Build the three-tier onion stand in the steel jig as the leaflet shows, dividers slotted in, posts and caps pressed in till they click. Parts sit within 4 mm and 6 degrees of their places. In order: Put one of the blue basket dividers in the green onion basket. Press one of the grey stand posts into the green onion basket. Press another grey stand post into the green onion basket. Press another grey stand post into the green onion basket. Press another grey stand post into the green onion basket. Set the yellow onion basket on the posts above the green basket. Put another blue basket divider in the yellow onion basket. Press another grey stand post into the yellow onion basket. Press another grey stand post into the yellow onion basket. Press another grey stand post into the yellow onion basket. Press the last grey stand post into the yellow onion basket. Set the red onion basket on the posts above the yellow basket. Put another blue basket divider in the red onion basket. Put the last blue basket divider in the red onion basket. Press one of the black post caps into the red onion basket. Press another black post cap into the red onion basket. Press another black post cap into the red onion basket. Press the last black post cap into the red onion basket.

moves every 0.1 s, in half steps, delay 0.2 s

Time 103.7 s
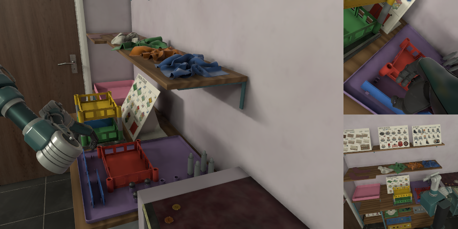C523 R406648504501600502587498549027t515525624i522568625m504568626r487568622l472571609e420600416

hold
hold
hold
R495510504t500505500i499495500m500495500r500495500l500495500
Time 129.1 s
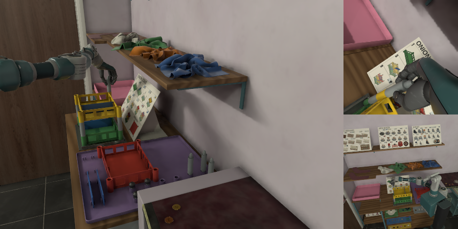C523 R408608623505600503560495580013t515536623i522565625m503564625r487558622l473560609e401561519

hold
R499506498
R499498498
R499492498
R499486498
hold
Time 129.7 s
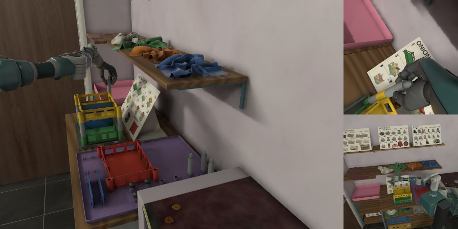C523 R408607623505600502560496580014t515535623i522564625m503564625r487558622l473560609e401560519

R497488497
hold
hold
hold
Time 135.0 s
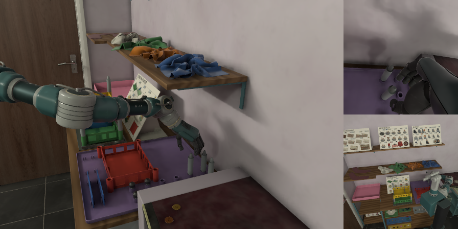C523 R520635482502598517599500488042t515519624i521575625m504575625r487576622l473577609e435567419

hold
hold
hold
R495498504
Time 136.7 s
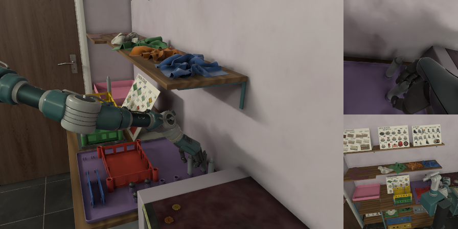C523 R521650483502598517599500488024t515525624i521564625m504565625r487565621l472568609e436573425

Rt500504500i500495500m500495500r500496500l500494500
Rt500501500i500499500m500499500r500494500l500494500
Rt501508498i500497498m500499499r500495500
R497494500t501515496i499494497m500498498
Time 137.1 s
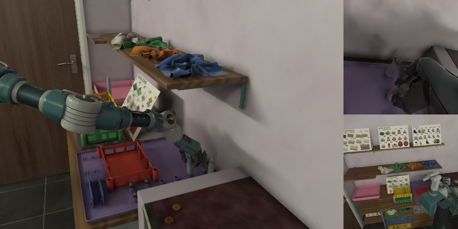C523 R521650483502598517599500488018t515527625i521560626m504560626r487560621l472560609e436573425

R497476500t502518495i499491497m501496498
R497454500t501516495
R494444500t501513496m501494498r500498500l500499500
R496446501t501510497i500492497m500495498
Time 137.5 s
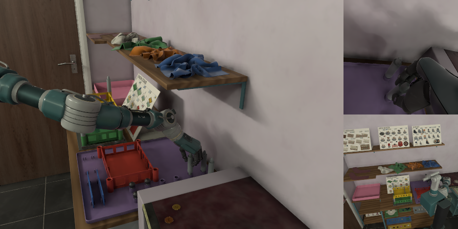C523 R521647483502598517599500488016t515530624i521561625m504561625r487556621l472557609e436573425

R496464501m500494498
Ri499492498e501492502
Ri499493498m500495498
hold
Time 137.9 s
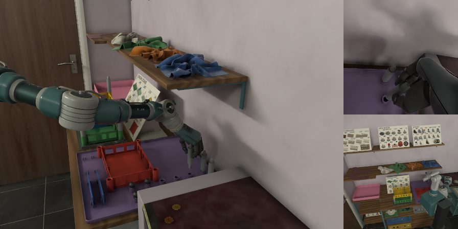C523 R521638483502598517599500488016t515530624i522560625m504561625r487554621l472557609e436569422

R494498502
R479492510
R460484521
R437472537
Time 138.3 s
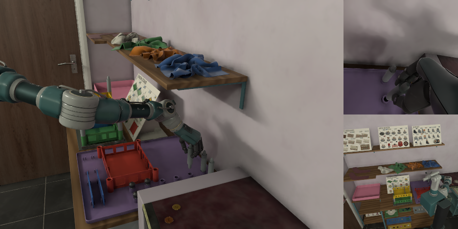C523 R521638483502598517599500488016t515530624i521560626m504561625r487554621l472557609e436569422

R419464547
R410460555500494500500t500513497i499492497
R407458555498488501500t501514496i499491497m501495498e499486490
R407458558498482501500t501516496i499490497m501494498e499480490
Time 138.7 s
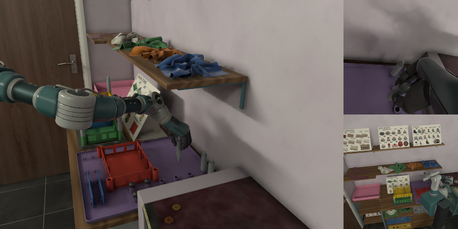C523 R508633491502598517599500488016t515530624i521560625m503561625r487554621l472557609e435567418

R407456558498480501500
R408454556498478501500
R408452556500478500500
R408452556500476500500
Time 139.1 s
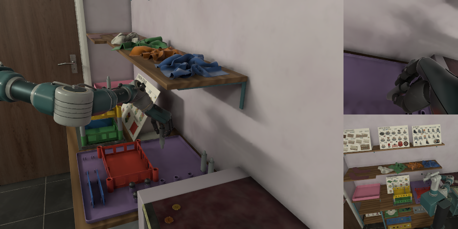C523 R489624502500599517600500500015t515530624i521560626m504561626r487554621l472557609e435564416

R411452556497474500500
R412450558497474500500
R411450559498474501500t501514496i500491497e511488528
R411450559500474500500t500510497i500493497m500495497e512484535
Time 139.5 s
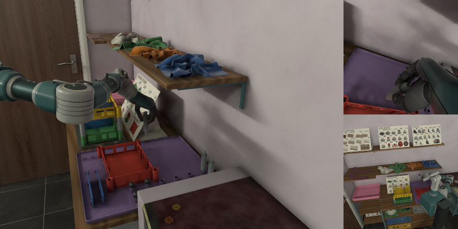C523 R471615514498599515598499517015t515530624i521560626m504561626r487554621l472557609e435563418

R414450559500472500500
R414450562498472501500i499493498
R415452564498472501500t501511497m500495498
R415456567499472498500
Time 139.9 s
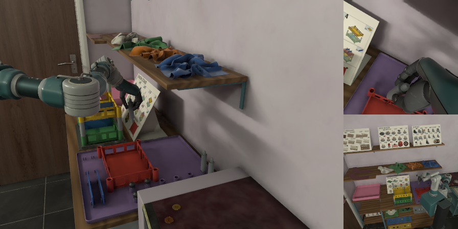C523 R454605526495599515594499535016t515529624i521559625m504561625r487554621l472557609e438560425

R416458568499474498500e511484565
R413462571498474501500
R416466574498474501500
R415474577500474500500
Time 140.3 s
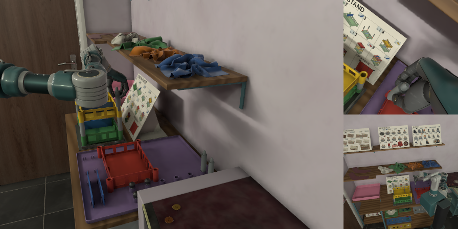C523 R437596539493599512585500552016t515529624i521560626m503561625r487554621l472557609e440558438

R415480577500476500500e496490586
R414484578500476500500e491486587
R415488579500478500500
R417496581500478500500
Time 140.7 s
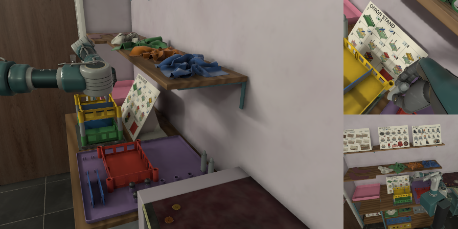C523 R420591555490599510574501567016t515529624i521560626m503561625r487554621l472557609e441556456

R417500581500480500500
R417504581500484500500
R415506579500488500500e461498592
R415510579e456496589
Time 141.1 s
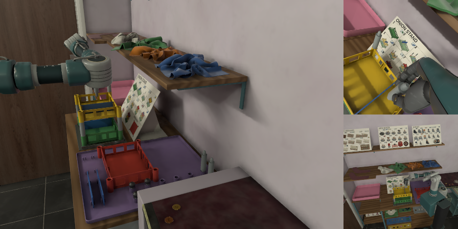C523 R403590571489599508564501577016t515529624i521560626m503561625r487554621l472557609e436554475

R415510579t501513496i500492497
R417514578t501515496i500491497m501495498
R415516577t502516495m501494498
R417518575i499491497
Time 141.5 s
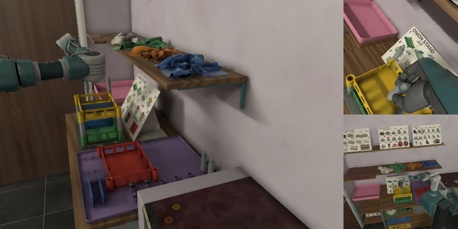C523 R386593588489599507561501580015t515530624i521559626m503561625r487554621l472557609e427554494

R422518571e430490572
R435514557
R454510538
R476506518
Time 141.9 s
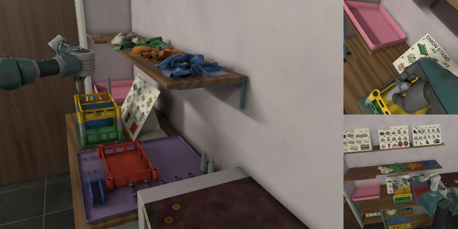C523 R371596603489599507561501580015t515530624i522560626m504561625r487554621l472557609e412555511

R492502507t501510498i499493498m501495498
hold
hold
Rt501511497m500495498
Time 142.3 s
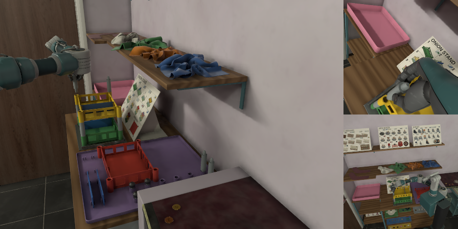C523 R366597607489599507561501580015t515530624i521560626m504561625r487554621l472557609e406554516

hold
hold
hold
hold
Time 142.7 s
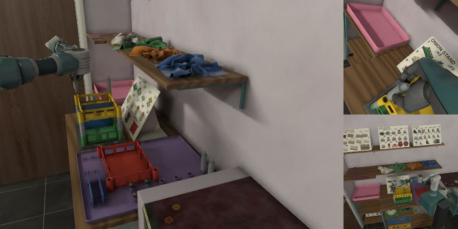C523 R366597607489599507561501580016t515530624i521560626m504561625r487554621l472557609e406554516

R500500497
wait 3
R496502495501498502500
R495508494502498506500e510492494
R496514495
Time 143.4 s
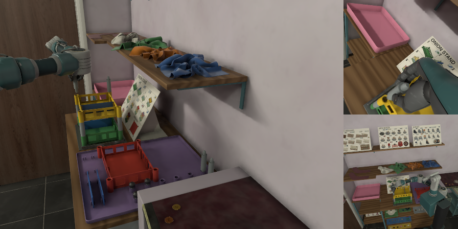C523 R366598607489599507561501580016t515530624i521560626m504561625r487554621l472557609e407554516

R497514497
R499518498
R499520498
R499526498
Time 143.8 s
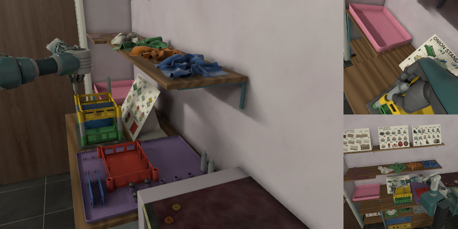C523 R366600606486599508560502580016t515530624i521560626m504561625r487554621l472557609e408554515

R499530498
R499528498
R499522498
R497512497
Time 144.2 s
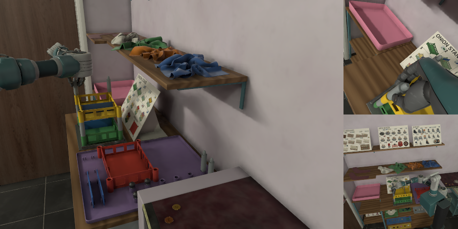C523 R366606606486599508560502580016t515530624i521560626m504561625r487554621l472557609e408557515

Rt502512497i499492497
Rt502513496
Rt502515496i499491497m500494498
R499508498t502519494i499489496m500493498
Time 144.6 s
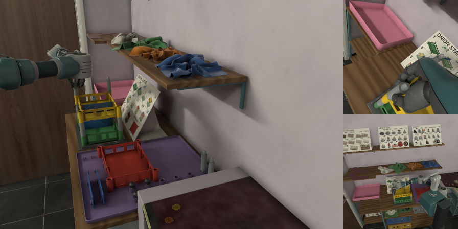C523 R366607606486599509560501580015t515530624i521559626m504561625r487554621l472557609e408558514

R499518498t503529489i499483493m501491496
R499526498t503530488m501491496
R499532496t503531488i499482493m501489496r500499500l500499500
R500534497t503531487m500490497
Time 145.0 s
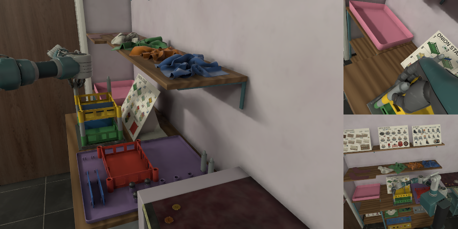C523 R366608606486599509560501580014t516531624i521559625m504560625r487554621l472557609e408559514

R500536497
R502534499
R502522499
R502512499
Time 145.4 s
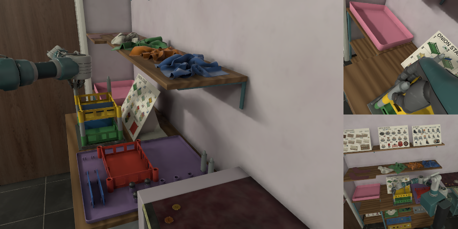C523 R366608606486599510560500580013t516532624i521559625m503560625r487553621l472556609e408559514

R502512499
R500512497
hold
hold
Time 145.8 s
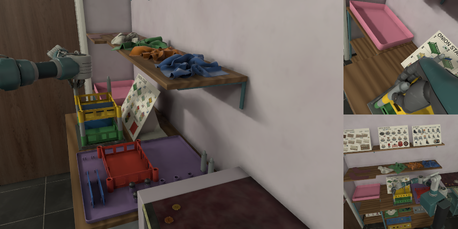C523 R366608606486599509560501580013t516531624i521559625m503560625r487553621l472556609e408559514

R500506497e502496499
R500500497e502492499
R500492497
R500486497
Rt502527489i499483494m502491496
R497492497t502521492i499486495m502492496
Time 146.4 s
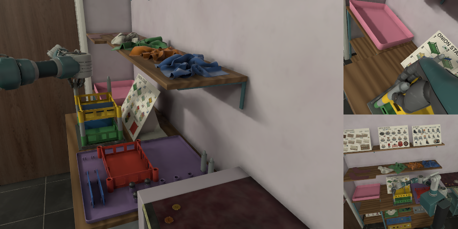C523 R366607606486599508560501580014t516531624i521559626m503560626r487553621l472556609e408558514

Rt502521493
Rt502523492
Rt501519494i499488496m500493497
R497504500t500507498i500496499m500498499
R499512498t500499500i500501500m500501500r500501500l500501500
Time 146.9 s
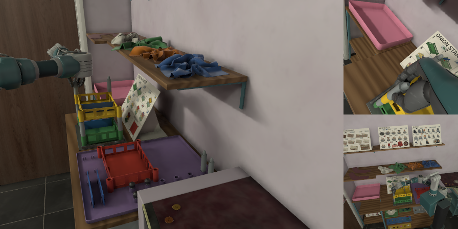C523 R366606606486599508560501580014t516531624i521560626m504561626r487553621l472556609e408557514

R499512498i500501500m500501500r500502500l500502500
Rt500499500i500502500m500502500r500503500l500503500
Rt500498500i500502500m500503500r500503500l500503500
R499496498t500495500i500507500m500506500r500507500l500507500
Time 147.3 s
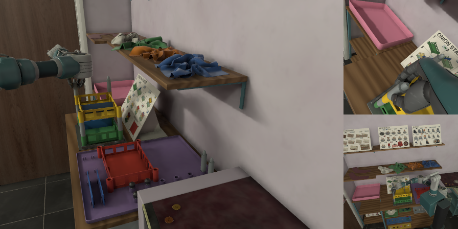C523 R366607606486599509560501580018t516529624i522561626m504562626r487554621l472557609e408558514

R499476498t499489499i499511499m500510499r500517500l499515500
R497456497t499490500i499511500m500510500l500515500
R497446497t499494500i499507500m500507500r500513500l501511500
R500448494t500499501i500503500l501507500
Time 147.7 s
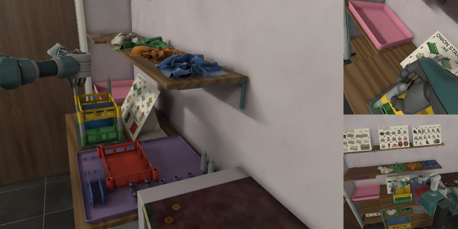C523 R366605606486599508560501580033t516522624i521570626m504570625r487566621l471568610e408557514

R515466487502504499500t500501500
R533488471502506499500e531492475
R557502453500512500500e550498457
R575506437501514502500e562500440
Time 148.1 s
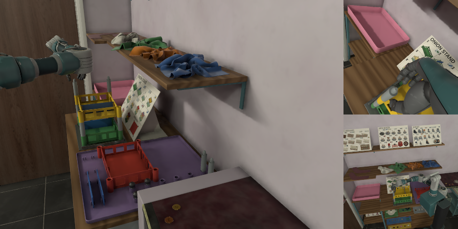C523 R368596605487599509561501579041t515519624i521575626m504575626r487575621l472577610e409553514

R586510428503518500500
R587512424503520500500
R586514425500522500500
R584514426500522500500e552504420
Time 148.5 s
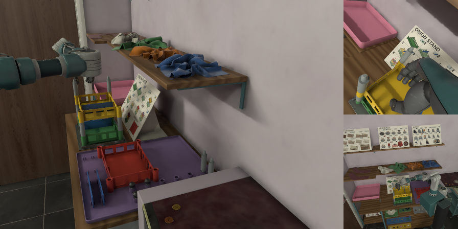C523 R381598594487599512568500573041t515519624i521575626m504575626r487575621l472578610e421553502

R584514426502522499500
R584514426502522499500
R583514425503524500500
R583516425503524500500e530508416
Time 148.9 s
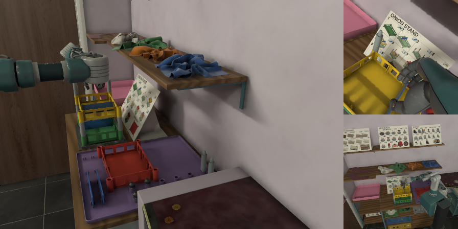C523 R402601577490598515580499560041t515519624i521575626m504575626r487575621l472578610e432555486

R583516425502524499500
R583518425500526500500
R582520423501526502500
R582520423503526500500e512504413
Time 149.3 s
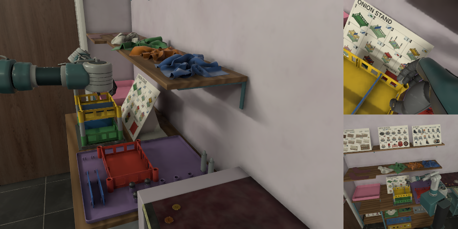C523 R420604561493598519589498546041t515519624i521575626m504575626r487575621l472578610e438557468

R580520422502526499500
R579522423502526499500
R579524423503526500500
R580526425503528500500
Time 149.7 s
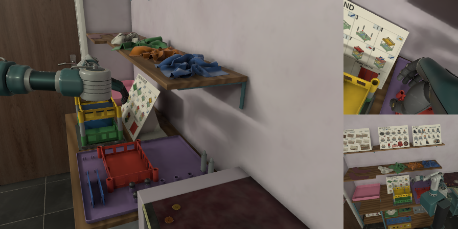C523 R437608546496598521596498528041t515519624i521575626m504575626r487575621l472578610e441559451

R580526425502528499500e492504430
R580528427502528499500e490502437
R581530429503526500500e488504441
R585530431503526500500e489502451
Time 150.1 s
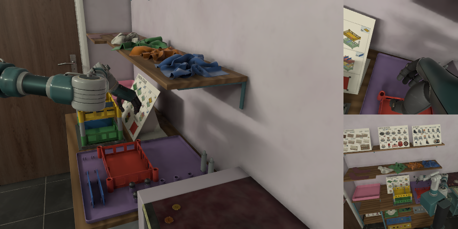C523 R454614530500597524600498510041t515519624i521575626m504575626r487575621l472578610e440561435

R588528434504528499500
R589526435503528497500
R589526438502526499500
R591522439503526500500
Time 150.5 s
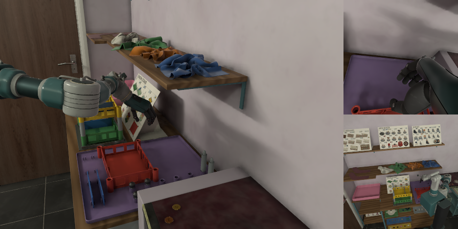C523 R470619518504597525600498493041t515519624i521575626m504575626r487575621l472578610e438561425

R591520439503526500500
R593520440503524500500e498500494
R593520442502524499500e501498504
R593518442503524497500
